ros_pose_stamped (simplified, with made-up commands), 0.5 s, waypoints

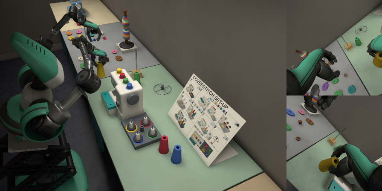R 501 201 218, 0 0 -100, 97 25 0, 30, tips 15 23 124, 23 68 125, 6 69 125, -10 43 56, -22 42 51. L 525 363 316, 0 0 -100, -100 0 0, 29, tips 15 -25 124, 23 -68 125, 7 -68 125, -10 -40 66, -21 -39 60. Base. Camera 231 -1095 1008, 32 71 -63, 91 -41 0
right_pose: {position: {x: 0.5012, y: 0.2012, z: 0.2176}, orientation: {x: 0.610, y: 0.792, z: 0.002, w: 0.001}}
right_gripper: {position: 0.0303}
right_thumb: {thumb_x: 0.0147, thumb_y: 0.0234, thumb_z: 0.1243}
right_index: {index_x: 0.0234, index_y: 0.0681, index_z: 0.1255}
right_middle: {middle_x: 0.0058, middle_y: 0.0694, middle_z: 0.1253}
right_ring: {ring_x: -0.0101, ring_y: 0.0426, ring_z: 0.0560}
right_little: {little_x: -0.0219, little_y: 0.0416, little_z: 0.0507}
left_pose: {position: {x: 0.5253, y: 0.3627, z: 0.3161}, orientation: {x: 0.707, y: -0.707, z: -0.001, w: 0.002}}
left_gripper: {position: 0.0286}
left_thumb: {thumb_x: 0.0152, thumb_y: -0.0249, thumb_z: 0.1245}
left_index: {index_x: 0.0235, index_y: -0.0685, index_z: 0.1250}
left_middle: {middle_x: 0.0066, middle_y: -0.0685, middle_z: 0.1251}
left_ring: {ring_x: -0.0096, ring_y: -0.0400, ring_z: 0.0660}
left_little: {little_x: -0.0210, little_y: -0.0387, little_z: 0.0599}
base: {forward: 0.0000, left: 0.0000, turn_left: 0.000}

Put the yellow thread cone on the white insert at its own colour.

right_pose: {position: {x: 0.5104, y: 0.0888, z: 0.3409}, orientation: {x: 0.636, y: 0.771, z: 0.001, w: 0.003}}
right_gripper: {position: 0.0159}
right_thumb: {thumb_x: 0.0159, thumb_y: 0.0403, thumb_z: 0.1201}
right_index: {index_x: 0.0224, index_y: 0.0603, index_z: 0.1235}
right_middle: {middle_x: 0.0057, middle_y: 0.0614, middle_z: 0.1232}
right_ring: {ring_x: -0.0102, ring_y: 0.0428, ring_z: 0.0560}
right_little: {little_x: -0.0214, little_y: 0.0416, little_z: 0.0505}
left_pose: {position: {x: 0.5179, y: 0.3830, z: 0.3165}, orientation: {x: 0.707, y: -0.707, z: -0.003, w: 0.002}}
left_thumb: {thumb_x: 0.0152, thumb_y: -0.0250, thumb_z: 0.1245}
left_index: {index_x: 0.0234, index_y: -0.0685, index_z: 0.1250}
left_middle: {middle_x: 0.0066, middle_y: -0.0679, middle_z: 0.1251}
left_ring: {ring_x: -0.0099, ring_y: -0.0393, ring_z: 0.0658}
left_little: {little_x: -0.0208, little_y: -0.0386, little_z: 0.0599}
